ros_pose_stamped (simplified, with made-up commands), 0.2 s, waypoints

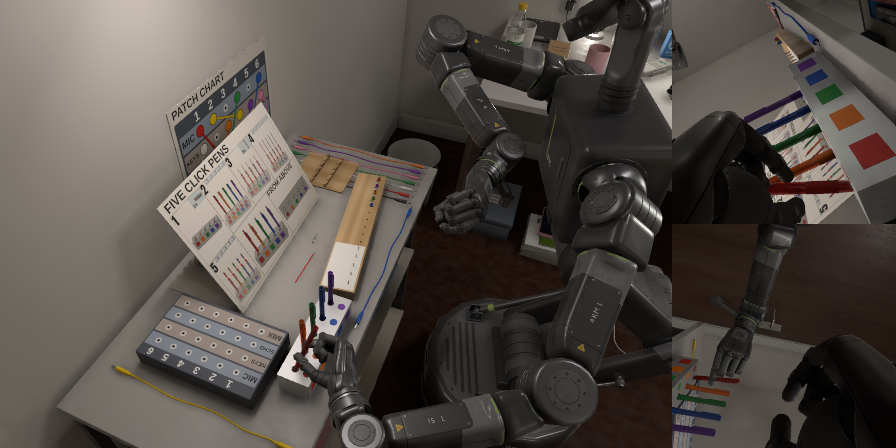R 342 188 1005, 86 35 -37, -28 93 23, 4, tips 17 33 106, 18 61 108, 6 43 74, -10 40 66, -21 39 60. L 562 434 884, 88 -43 -22, 43 90 -4, 6, tips 15 -32 125, 16 -62 126, 6 -43 74, -10 -40 66, -21 -39 60. Base. Camera 441 916 1695, 10 -71 -70, -99 -14 0
right_pose: {position: {x: 0.3417, y: 0.1885, z: 1.0047}, orientation: {x: -0.056, y: 0.826, z: 0.175, w: 0.534}}
right_gripper: {position: 0.0040}
right_thumb: {thumb_x: 0.0175, thumb_y: 0.0332, thumb_z: 0.1065}
right_index: {index_x: 0.0182, index_y: 0.0613, index_z: 0.1078}
right_middle: {middle_x: 0.0063, middle_y: 0.0432, middle_z: 0.0741}
right_ring: {ring_x: -0.0098, ring_y: 0.0401, ring_z: 0.0665}
right_little: {little_x: -0.0213, little_y: 0.0392, little_z: 0.0597}
left_pose: {position: {x: 0.5620, y: 0.4344, z: 0.8836}, orientation: {x: 0.161, y: 0.765, z: -0.152, w: 0.605}}
left_gripper: {position: 0.0060}
left_thumb: {thumb_x: 0.0148, thumb_y: -0.0316, thumb_z: 0.1248}
left_index: {index_x: 0.0156, index_y: -0.0618, index_z: 0.1258}
left_middle: {middle_x: 0.0060, middle_y: -0.0434, middle_z: 0.0739}
left_ring: {ring_x: -0.0096, ring_y: -0.0400, ring_z: 0.0656}
left_little: {little_x: -0.0213, little_y: -0.0390, little_z: 0.0596}
base: {forward: 0.0000, left: 0.0000, turn_left: 0.000}

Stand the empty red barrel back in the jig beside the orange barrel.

right_thumb: {thumb_x: 0.0175, thumb_y: 0.0333, thumb_z: 0.1065}
right_index: {index_x: 0.0182, index_y: 0.0615, index_z: 0.1078}
right_middle: {middle_x: 0.0061, middle_y: 0.0439, middle_z: 0.0744}
right_ring: {ring_x: -0.0097, ring_y: 0.0395, ring_z: 0.0661}
right_little: {little_x: -0.0210, little_y: 0.0392, little_z: 0.0600}
left_pose: {position: {x: 0.5610, y: 0.4351, z: 0.8828}, orientation: {x: 0.165, y: 0.775, z: -0.147, w: 0.592}}
left_gripper: {position: 0.0063}
left_thumb: {thumb_x: 0.0148, thumb_y: -0.0311, thumb_z: 0.1248}
left_index: {index_x: 0.0155, index_y: -0.0618, index_z: 0.1258}
left_middle: {middle_x: 0.0057, middle_y: -0.0435, middle_z: 0.0739}
left_ring: {ring_x: -0.0097, ring_y: -0.0400, ring_z: 0.0655}
left_little: {little_x: -0.0207, little_y: -0.0391, little_z: 0.0589}
